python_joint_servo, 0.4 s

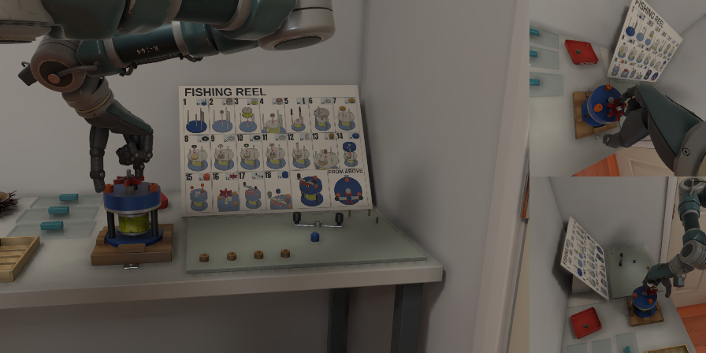R joints 89 57 -105 130 -134 93 -66, 463 -200 144, 0 0 -100, 79 -61 0, 48, tips 15 3 124, 15 90 126, 7 44 74, -10 40 66, -21 39 59. Torso joints 774. Base. Camera -369 -321 361, 96 -14 -26, -14 -99 1
arm.servo_j([1.560, 0.996, -1.829, 2.262, -2.346, 1.625, -1.149])
arm.gripper.move(0.048)
arm.move_thumb(0.015, 0.003, 0.124)
arm.move_index(0.015, 0.090, 0.126)
arm.move_middle(0.007, 0.044, 0.074)
arm.move_ring(-0.010, 0.040, 0.066)
arm.move_little(-0.021, 0.039, 0.059)
torso.move(0.774)
base.move(0.000, 0.000, 0.000)

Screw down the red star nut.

arm.servo_j([1.554, 1.043, -1.838, 2.332, -2.367, 1.643, -1.130])
arm.move_thumb(0.016, 0.003, 0.124)
arm.move_index(0.015, 0.091, 0.125)
arm.move_middle(0.007, 0.044, 0.073)
arm.move_little(-0.021, 0.040, 0.059)
